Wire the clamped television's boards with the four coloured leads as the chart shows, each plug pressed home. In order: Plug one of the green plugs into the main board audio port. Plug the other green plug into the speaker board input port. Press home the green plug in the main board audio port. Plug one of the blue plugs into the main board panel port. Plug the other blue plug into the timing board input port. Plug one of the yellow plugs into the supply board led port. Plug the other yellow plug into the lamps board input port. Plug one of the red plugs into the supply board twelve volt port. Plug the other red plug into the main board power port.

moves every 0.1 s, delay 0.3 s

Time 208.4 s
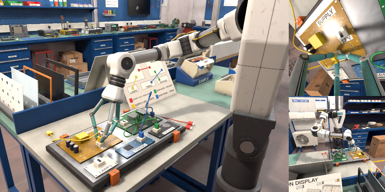C522 R464615427475591467595516472011t500485697i504503696m486509698e552540505

hold
hold
R498501494503500496500t500519493i481488490m525481488
R497498493507499493500t500506498i494496498m508493497
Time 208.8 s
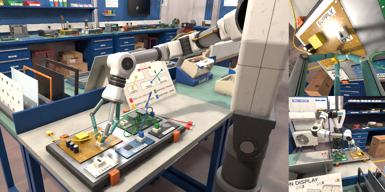C522 R464615427474591467595517472011t500486697i503503695m487511698e552540505

R496496492511499489500t500499500i501500501m499500500
R496495492513499487500t500499500i501501500m498500500
R497494493512499489500t500498500i501501500m498500500
R498491494510499492500i500501500m498500500
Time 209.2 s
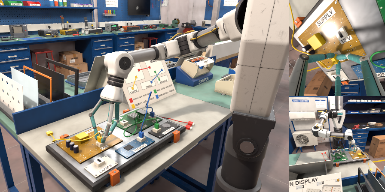C522 R464615427479593471595513473011t500485697i503503695m487512699e549539504

R499486495511499493500
R499480496512498492500m500499500
R496474496515496491500i497499499
R493470498515493490500i497498498
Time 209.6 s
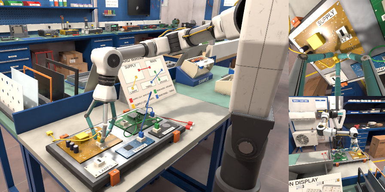C522 R464613426491598484597505475018t500482697i507506696m485513699e536535497

R489465500515488491500t500499501i505502501m499499500
R487464502514484491500i510505503m498499501
R483466504513480492500t500498502i511505504m498499501
R479471506512479493500t500498501i507503502
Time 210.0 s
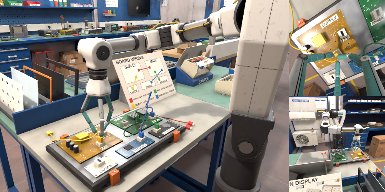C522 R463606427500600498598500481016t500483697i505504695m485512699e527529492

R474479508512478494500i504501501m499500500
R470487510512478495500t500499500m499500500
R467494512512478495500i501501500
R464497513512478496500
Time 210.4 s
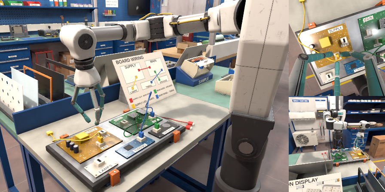C522 R457595430507599513600493502027t500480699i516510699m483511700e516520484

R464499514513478497500
R464499514513478498500
R464499514513478499500
R464499514513478500500
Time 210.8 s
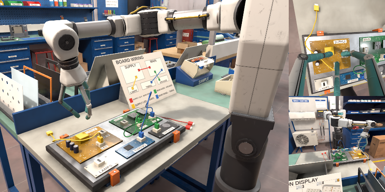C522 R445593436507595530595484528029t500479699i518511699m482511700e506513472

R465500514513478501500
R465500514513478502500
R467503514513478502500
R469507513513478503500
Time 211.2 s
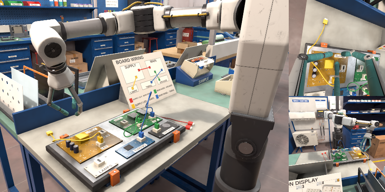C522 R432593441499590544585478547029t500479699i518511699m482511700e501510464

R473514512513478504500
R477521510513478505500
R482529508512478505500
R484534507512478506500
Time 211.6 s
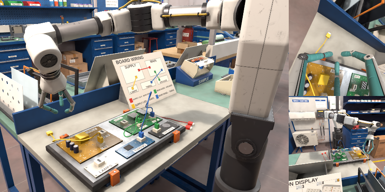C522 R422594446487583554574472561029t500479699i518511699m482511700e500508460

R485536507511478506500
R486537507511479506500
R486536509509482506500
R487537509507485505500
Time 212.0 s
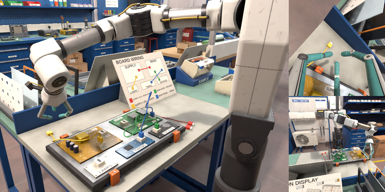C522 R414603450468574559559467574029t500479699i518511699m482511700e499511460

R488534510504490504500
R490530510
R493522508
R495515505501499501500
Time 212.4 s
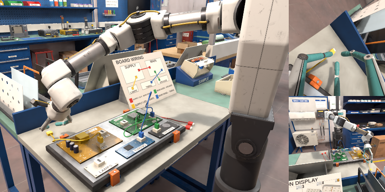C522 R408615453452566558546462581029t500479699i518511699m482511700e500517460

hold
R499503500
hold
hold
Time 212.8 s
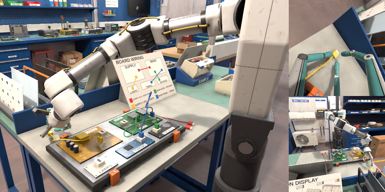C522 R405622456449565557544462581029t500479699i518511699m482511700e501523458

hold
R499501501
R497503504
R495506508499500499500
R493508510
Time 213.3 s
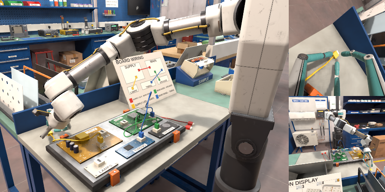C522 R405623456449564557544462581029t500479699i518511699m482511700e501524457

R493508509
R494508507
R496506504
R498505502
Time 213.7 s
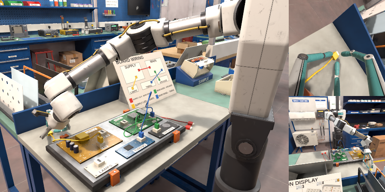C522 R403626459450565557543462582029t500479699i518511699m482511700e501525457

R499502501
hold
R500500500
Rt500499501
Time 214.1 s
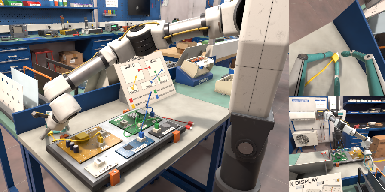C522 R401628460450565557543462582029t500480699i518511699m482511700e501528456

hold
Rt500498501
Rt500501500m501499500
Rt500511496i486492495m514491495
Rt500522492i473484489m528483488
Rt500523491i473484488m529482486
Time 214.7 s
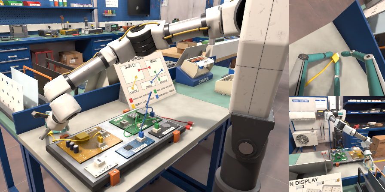C522 R401628460449565557543462582028t500480699i518511699m482511699e501528456

Rt500513496i495497498m513484493
R501499498t500507499i503502502m505487497
Rt500505499i505504503m503487497
Rt500504499i507505503m500488498
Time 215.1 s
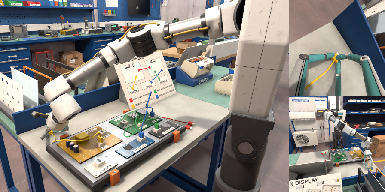C522 R401628461450565557543462582009t500485697i502501693m489512698e501528456

R501498499t500501500i508504503m498494500
R501497499
R500495499m502496499
R500493499t500503499
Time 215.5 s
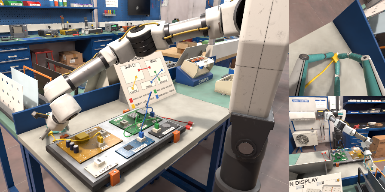C522 R401629461450565557543462582017t500483698i508506696m485509699e501528456

R500491499
R501489499
R501490499
R501492499t500504499i498499499m506495498
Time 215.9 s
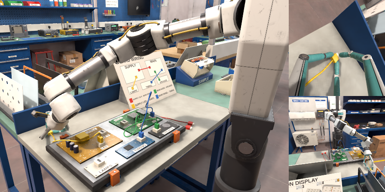C522 R401627461450565557543462582021t500482699i512507698m483509699e501527456

hold
hold
hold
hold
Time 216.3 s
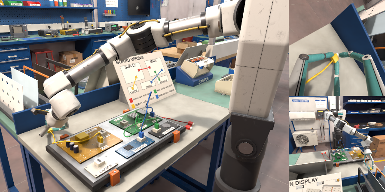C522 R401625461450565557543462582020t500483699i512507698m484509699e501526457

hold
R501497498t500508498i496497499m509492497
R501494498t500513496i490494496m514489494
R501488498499502499500i490494496m515488494
R501482497498504498500t500513496i493496497m515485493
R503474496495507496500
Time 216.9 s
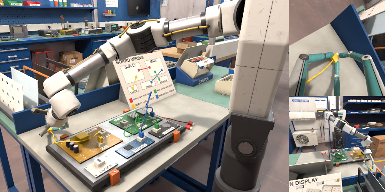C522 R401625461450565557543462582018t500483699i510506697m485510699e501525457

R505469494493510494500t500515495i494497498m517481492
R506463492489513493500t500518494i490495496m520479490
R506460491487515492500t500520493i489494495m522478488
R507459491485517491500i490495495m522477488
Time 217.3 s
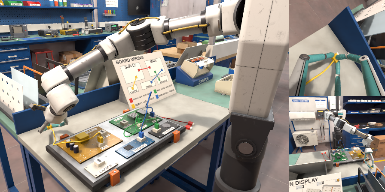C522 R402620460453567557545463581010t500485698i502501694m487511699e501522458

R507459491485517492500
R510462490484518492500
R512465487484517493500
R518472483484517494500i491496496m521476488
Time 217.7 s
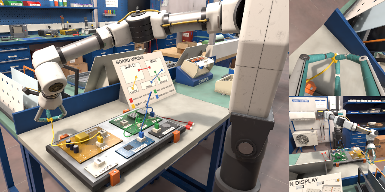C522 R405609458468578554555469578009t500485698i501500694m487511699e500516459

R523480478484517495500
R529488475483518496500
R532493471483518496500
R535497470483518497500
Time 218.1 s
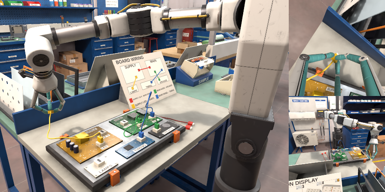C522 R409598453485589543567478570008t500485698i500500693m487510699e499511459

R536498469483517498500t500521492i489495495m523474486
R537499469482517499500
R537498469482517500500m523474487
R537498469482518500500t500525491i487494494m527472484
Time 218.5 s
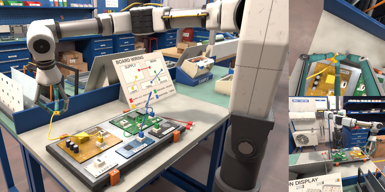C522 R420596444496596527580487559008t500485698i500500693m486510699e502512465

R538499469482518501500t500528489i484492492m530470482
R538499469483518502500t500526490i486494493m528471483
R539499469483517503500t500527489i485493492m530470481
R538499469483517504500t500529488i484492491m532469480
